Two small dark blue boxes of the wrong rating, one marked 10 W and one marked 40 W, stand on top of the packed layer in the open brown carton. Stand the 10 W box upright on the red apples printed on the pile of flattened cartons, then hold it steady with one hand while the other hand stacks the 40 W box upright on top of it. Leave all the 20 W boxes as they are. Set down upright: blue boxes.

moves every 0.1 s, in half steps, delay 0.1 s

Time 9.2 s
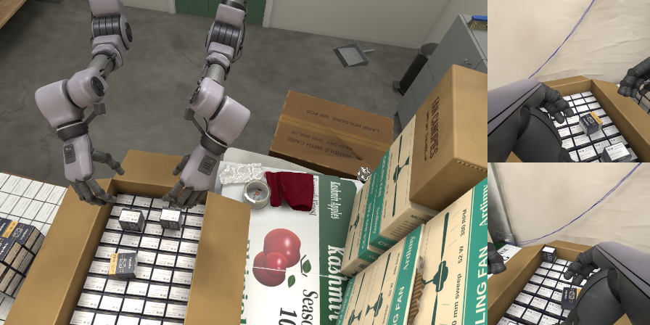C555 R442675351554584495491500400063t515508625i524586625m505587625r486587622l464587609e423647458 L477676353445584505509500600064t515492624i524414625m505414625r486413622l464413609e503644455

R500540500e500540500 L500540500e498540499
R500538500e500540500 L500538500e498540499
R500540500e500540500 L500540500e500540500
R500540500e500538500 L500540500e500538500
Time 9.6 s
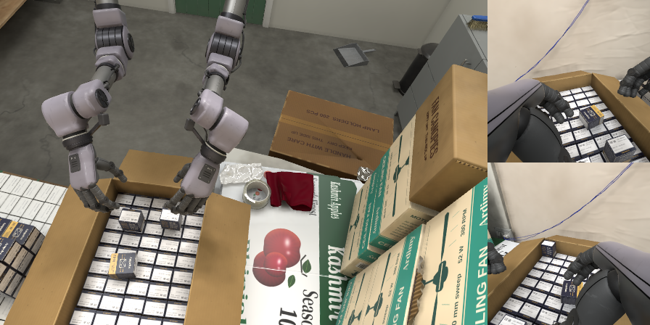C555 R442684351554584495491500400063t515508625i524586625m505587625r486587622l464587609e423656458 L477684353445584505509500600064t515492624i524414625m505414625r486413622l464413609e503653455

R500540500e500540500 L500540500e500540500
R499538502e500540500 L500538500e498540499
R500538500e500540500 L500538500e498540499
R500538500e501538498 L500538500e498538499
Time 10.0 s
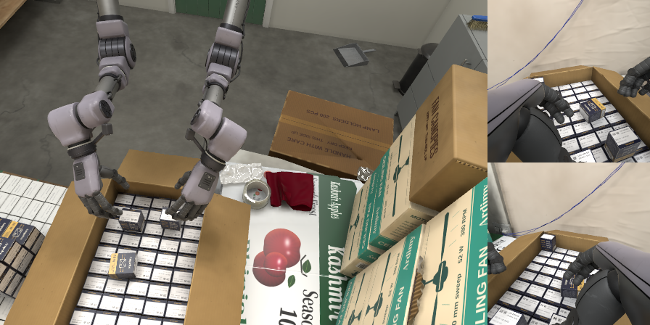C555 R442693351554584495491500400063t515508625i524586625m505587625r486587622l464587609e423665458 L477693353445584505509500600064t515492624i524414625m505414625r486413622l464413609e503661455

R500536500e501538498 L500536500e498538499
R500530500e501538498 L500530500e498538499
R500524500e501532498 L500522500e498532499
R500516500e501520498 L500516500e498522499
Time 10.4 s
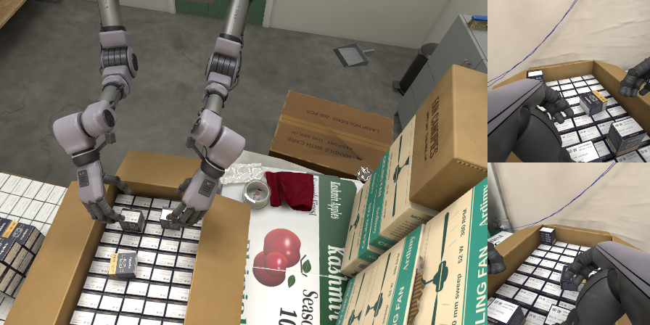C555 R442701351554584495491500400063t515508625i524586625m505587625r486587622l464587609e424675458 L477701353445584505509500600064t515492624i524414625m505414625r486413622l464413609e503671455

R500508500e501510498 L500510500e500510500
hold
L500502500
hold
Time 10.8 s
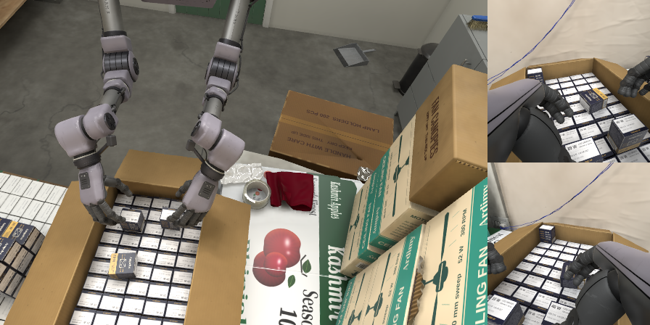C555 R442702351554584495491499400063t515508625i524586625m505587625r486587622l464587609e424676458 L477703353445584505509500600064t515492624i524414625m505414625r486413622l464413609e503673455

hold
R502522497502500501500t500501500i500497500m500497500r500497500l501497500 L496520499t500495500i500503500m500503500r500503500l501503500
R505542496502500504500t500503500i500495500m500495500r500495500l501495500 L489542498501500503500t500493500i500505500m500505500r500505500l501505500
R505550496501498506500m500495500r500495500l501495500 L486554500502500504500m500505500r500505500l501505500
R507552497t500504500i500495500m500495500r500495500l501495500 L486554500502500504500t500496500i500505500m500505500r500505500l501505500
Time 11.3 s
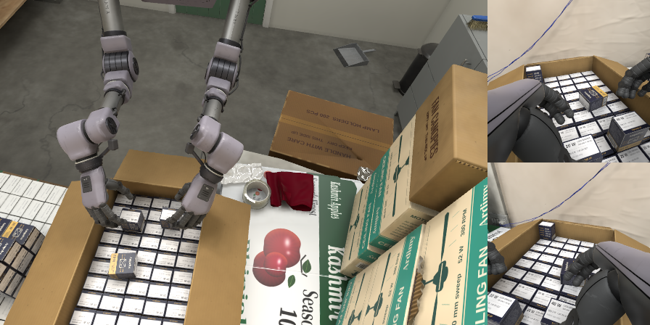C555 R443708350553585496491500400058t515510625i524582625m505583625r486583622l464583609e424676458 L476708352444583505509500600055t515487624i524418625m505418625r486417622l464417609e503673455

R507546497501500503500t500503500m500496500r500496500 L487548498i500502500m500501500r500504500
R507540497t500504500i500496500m500495500r500495500l501496500 L488540499t500493500i500504500m500502500r501506500l501505500
R507530497t500504500i500495500m500495500r500495500l501495500 L492530502t500498501m500503500r500502500l500502500
R506520499t500504500i500495500m500495500r500495500l501495500 L493522503t500496500i500505500m500505500r500504500l501504500
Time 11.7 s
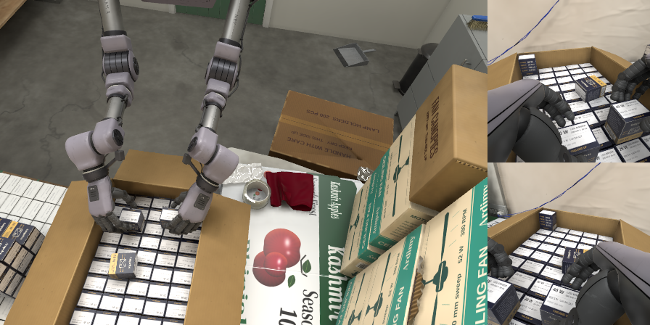C555 R444718350551586496492501400048t515514625i523577626m505577625r487577622l466577609e424675457 L473718352443582506509499600046t515482624i523422625m505421625r487423622l466423609e502672455

R503510499t500504500i499495500m500495500r500495500l501495500 L497512501t500497500i500505500m500505500r500505500l501505500
Rt500505500i499495500m500495500r500495500l501495500 Lt500496500i500505500m500505500l501505500
Rt500505500i499495500m500495500r500495500l501495500 Lt499496500i500505500m500505500r500505500l501505500
Rt500501500i499494500m500495500r500495500l501495500 L500500500t499501500i500501500m500505500r500505500l501505500
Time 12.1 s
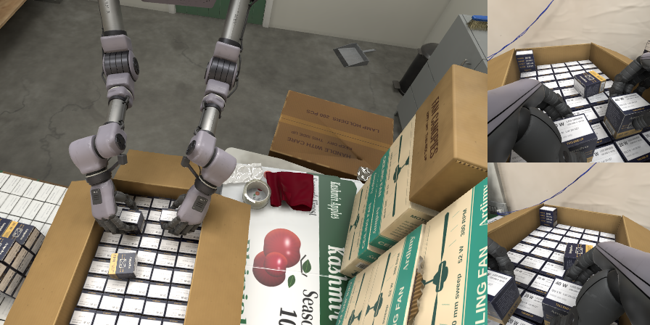C555 R445720350551586496492501400039t515518625i523572626m505572625r487572622l467572609e424675457 L472720352443582506509499600039t516480624i523427626m505426625r487427622l467428609e502672454

Rt500504499i500498499m500500499r500495500l501496500 Lt500499500i500501500m500501500r500501500
Rt500510498i500497499m500500499 Lt501492498i500503499r500501500
R500496500t501517497i500496499m500499499r500499500 L500496500t501486498i500506499m500501499r500501500
R500474500i500494498m500497499r500498499 L500474500t501485497i499507499m500502499r500502499
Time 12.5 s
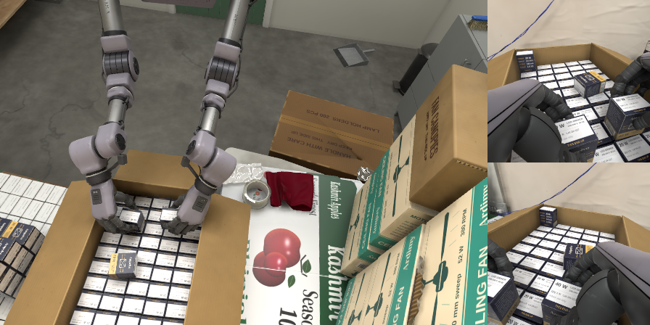C555 R445719350551586496492501400037t515518625i523570625m505570625r487568622l468566609e424675457 L472720352443582506509499600038t515481624i523428625m505428626r487429622l468432609e502672455

R500450500i499492498m500496499r500497499l500499500 L500448500m500503499r500503499
R501430498 L500428500i499509498m500504499l500501500
R501420498 L498418499r500502499
R500424500 L499424497
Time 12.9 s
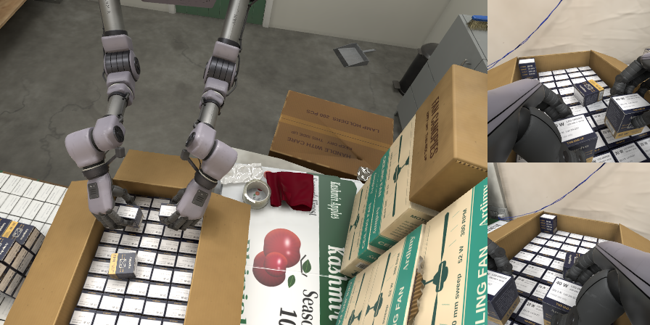C555 R445710350551586496491500400035t516520624i523570625m505570625r487568622l468565609e425675457 L472710353443582505509499600035t516479624i523428626m505428625r487429622l468433609e501673455

R498440499 L499438497
R500468500 L500466500
R500488500
hold
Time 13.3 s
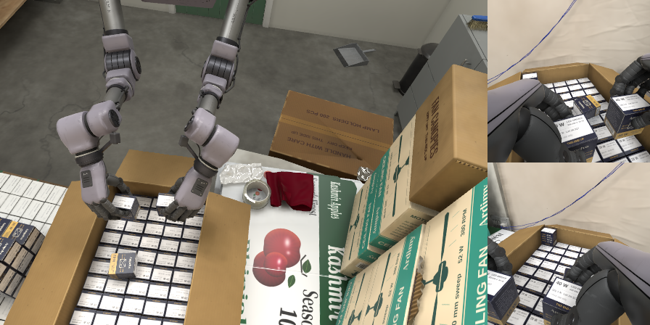C555 R445697350551586496491500400035t516520624i523570625m505570625r487568622l468565609e426673456 L472697352443582505509500600035t515479624i523429625m505429625r487429621l468433609e500671454

L500500500
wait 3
L501500498
R499500497
hold
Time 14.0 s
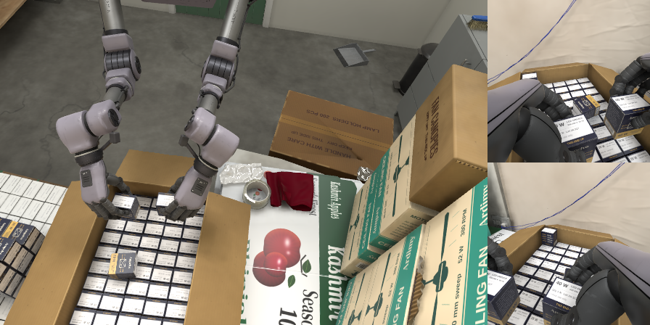C555 R445697350551586496492501400035t516520624i523570625m505570625r487568622l468565609e426673455 L472697352443582506509499600035t515479624i523429625m505429625r487429621l468433609e500671454

R500500500
hold
B501502500
B502510501
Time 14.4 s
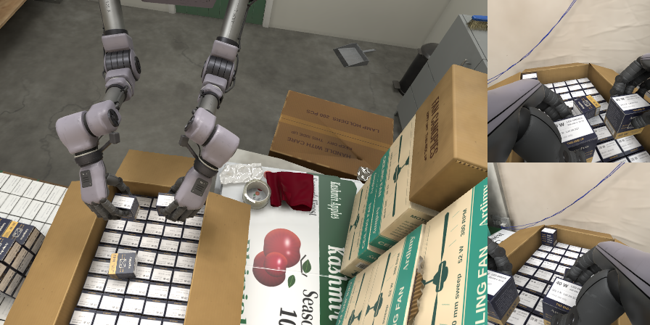C555 R445697350551586496491501400035t516520624i523570625m505570625r487568622l468565609e426673455 L472697352443582506509499600035t515479624i523429625m505429625r487429621l468433609e500671454

B503521502
Lr500501500 B505533502
B507543503
Rt499514497i500493499r500497499 L503498499 B508552504
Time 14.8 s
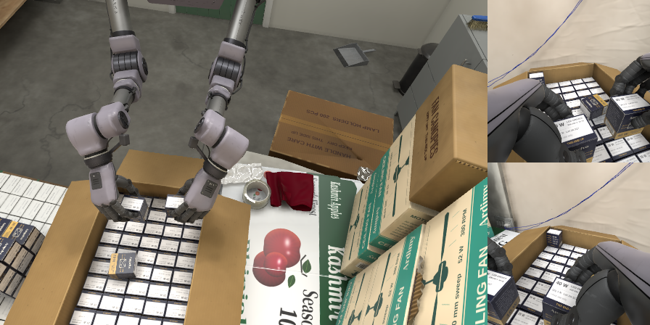C555 R453697348551586496492501400035t516520624i523570625m505570625r487568622l468565609e434673454 L481697351443582505509499600035t515479624i523429625m505429625r487429621l468433609e508671453

B508557504
B509561504
B509565504
B510566505
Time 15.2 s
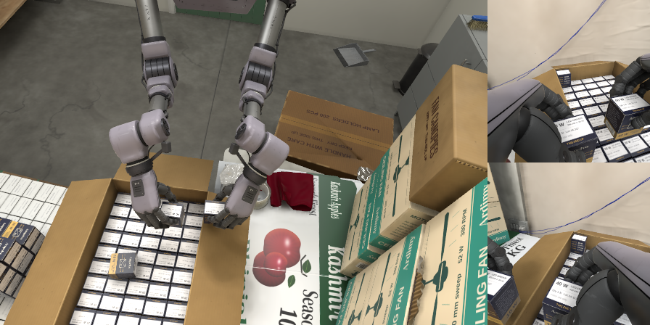C555 R480697345551586497493501400035t515520624i523570625m505570625r487569622l468565609e460673450 L507697348443582505507499600035t515479624i523429625m505429625r487429622l468433609e533671450

B510564505
B509559504
B508554504
Rt501514497 B506546503
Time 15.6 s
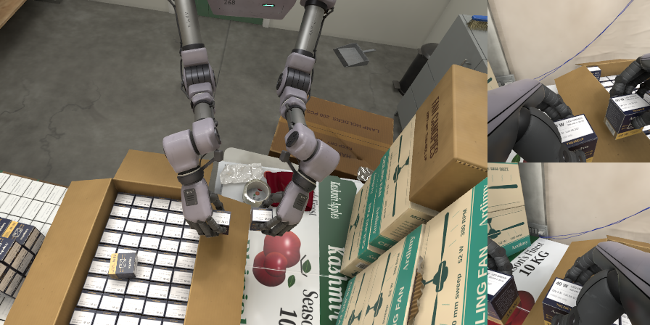C555 R511697341551586498494501400035t515520624i523570625m505570625r487569622l468565609e489673446 L538697344443582504506499600035t515479624i523429625m505429625r487429622l468433609e563671447

B505538503
B504527502
B503517501
hold
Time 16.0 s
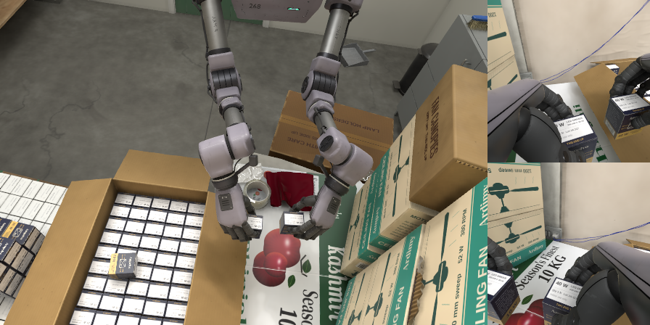C555 R530697339552586498495501400035t515520624i523570625m505570625r487569622l468565609e507673444 L558697343443582504505499600035t515479624i523429625m505429625r487429622l468433609e580671445

hold
R497502501 L496504502 B500500500
R511506502500494500500 L501526503500494500500
R528512502500488500500 L508554503498488499500
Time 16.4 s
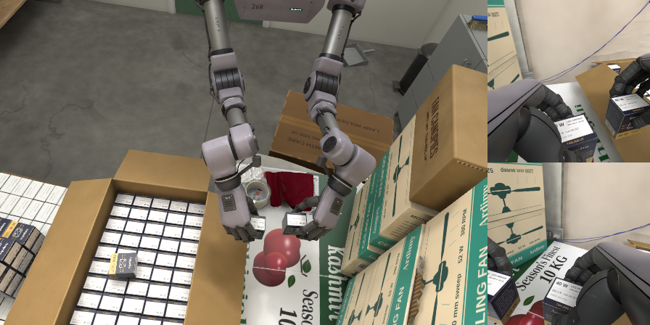C555 R531698339551586498496501400035t515520624i523570625m505570625r487569622l468565609e509673443 L558698343443582503505500600035t515479624i523429625m505429625r487429622l468433609e582672446

R534518504500482500500 L504580508497484501500
R537524506499480502500t502513498 L502596508497480501500
R540524506499480502500 L502600508497478501500
R541520504500478500500 L503598507496478499500
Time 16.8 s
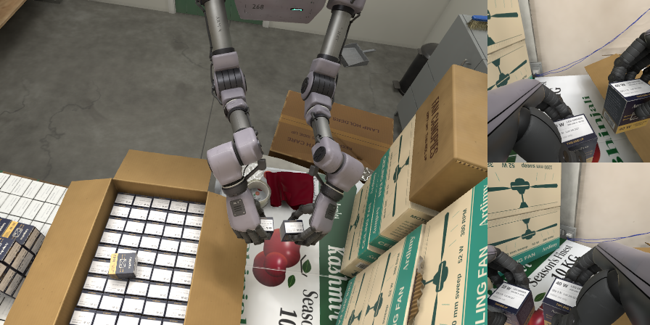C555 R538701340551586504508500400035t515520624i523570625m505570625r487569622l468565609e510671442 L559713343443582496494501600035t515479624i523429625m505429625r487429622l468433609e581676451

R533518501500482500500 L502584504496484499500
R526516501501486503500 L499570502497490501500
R523512501501488503500 L500552500
R518508502500490500500 L500536500
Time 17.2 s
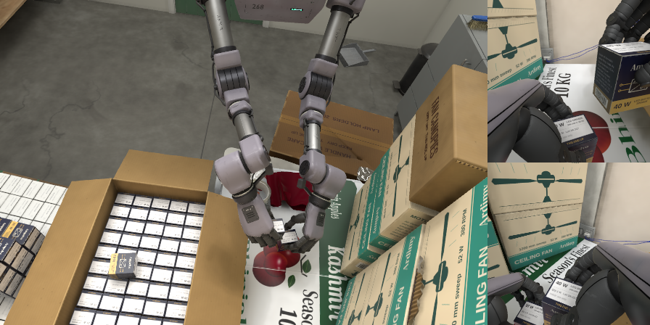C555 R545705341549587511521501402035t516520624i523570625m505569625r487568622l468565609e511667439 L560732344444582488482503598035t515479624i523429625m505429625r487429622l468433609e580678454

R509504501 L500518500
R503502499
hold
hold
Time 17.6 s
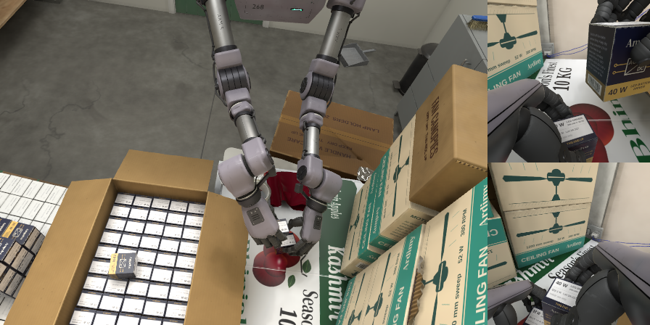C555 R548707341548587513526501403035t516520624i523570625m505569625r487568622l468565609e512666438 L560737344444582487482503598035t515479624i523429625m505429625r487429622l468433609e581678453

Rt500514497 L501500498
hold
R499500502
hold
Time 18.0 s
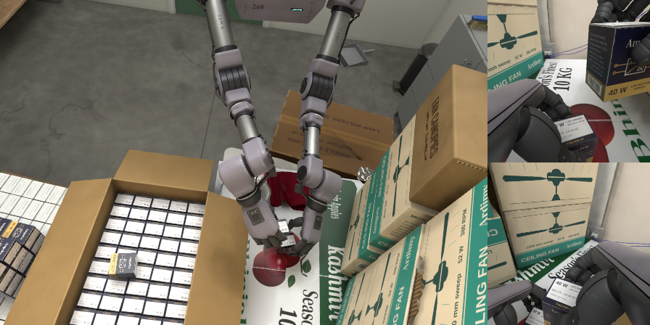C555 R548707341548587513526501403035t516520624i523570625m505570625r487568622l468565609e512666439 L560737344444582487482503598035t515479624i523429625m505429625r487429622l468433609e581677453

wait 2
Rt500513498 L500500500
L500504500
L500508500
L500508500t501488498i500507499
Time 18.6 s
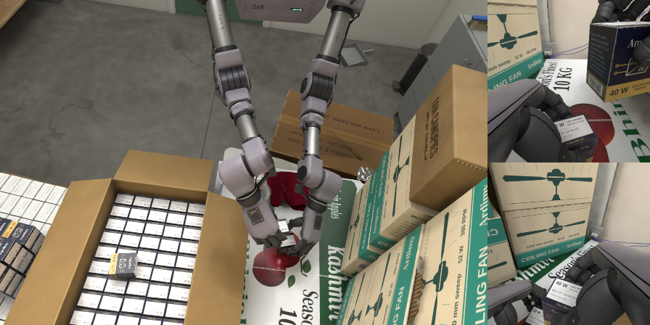C555 R548707341548587513526501403035t515520624i523570625m505569625r487568622l468565609e512666439 L560737344444582487482503598035t515479624i523429625m505429625r487429622l468433609e581677453

L500506500
L500506500
L500508500
Rt500512498i500494499 L500510500
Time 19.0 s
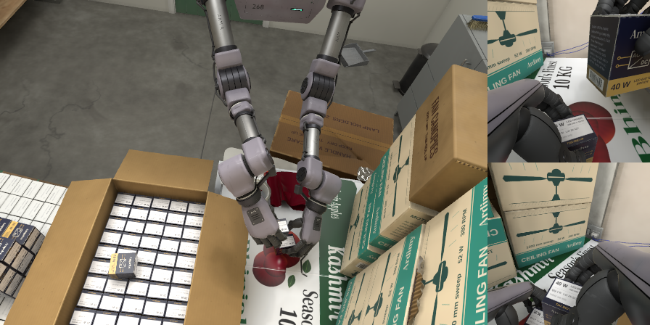C555 R548707341548587513526501403035t515520624i523570625m505569625r487568622l468565609e512666439 L560739344444582487482503598035t516479624i523429626m505429625r487429622l468433609e582677452

L499498502
hold
hold
hold
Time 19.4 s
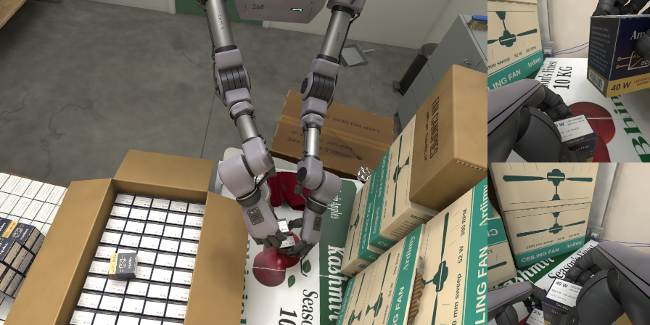C555 R548707341548587513526501403035t515520624i523570626m505569625r487568622l468565609e512666439 L560739344444582487482503598035t516479624i523429626m505429625r487429622l468433609e581677452

hold
L500500500
R504502501 Lt500494499i500504499m500502499
R511504502 Lt501500500i500501500m500501500r500501500
R517506504 Lt500501500i500499500m500499500r500499500l500499500
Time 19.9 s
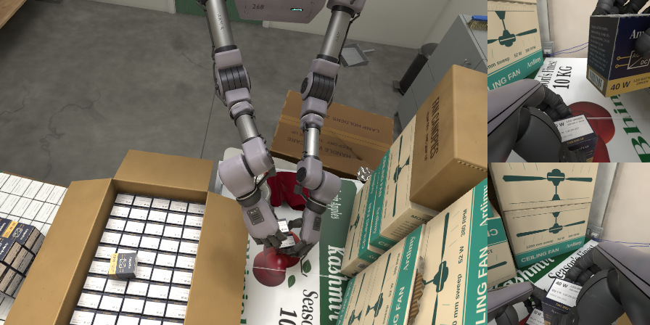C555 R548707341548587513526501403035t515520624i523570626m505569625r487568622l468565609e512666439 L560739344444582487482503598036t515479624i523429626m505429625r487429622l468433609e581677452

R521508505
R524510504 L504502501500500507500t499500500i500499500m500498500r500498500l500498500
R527510504 L513506502498498521500t500501500i500499500r500498500l500498500
R528512505 L522508503499498530500t500505500i501494500m500495500r500495500l499495500
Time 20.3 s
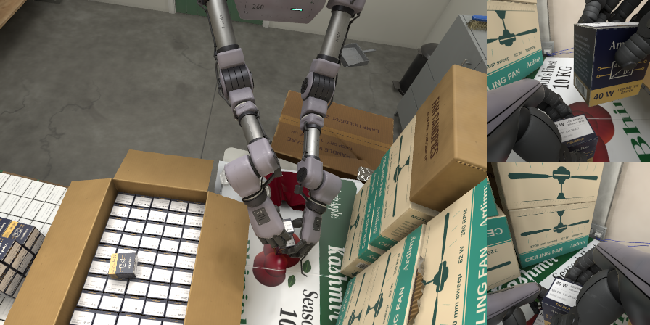C555 R553709342548587513526501403035t515520624i523570626m505569625r487568622l468565609e515666439 L560739344441579487481502598039t515481624i523427626m505427625r487428622l468432609e584677452

R527516506 L525510503497498537500r500495500l498492500
R521518505 L521506502496498531500t500502500i500497500l498491500
R517518504 L513504499498498521500
R513518502 L504502501t500494500i500505500m500504500r500504500l501505500
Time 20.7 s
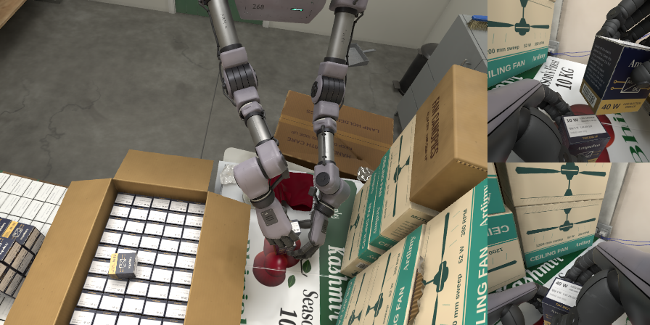C555 R558712343548587513526501403035t515520624i523570626m505569625r487568622l468565609e518665440 L564740344424564484479500598048t515485624i523422626m505422625r486423622l466423609e592677450

R509520501 Lt500493500i499506500m500505500r500505500l501505500
R504518501 Li499506500m500505500r500505500l501504500
R503516502 Lt500495500i499507500m500505500r500505500l501504500
R503514499 Lt500498500i500503500m500501500r501506500l501506500
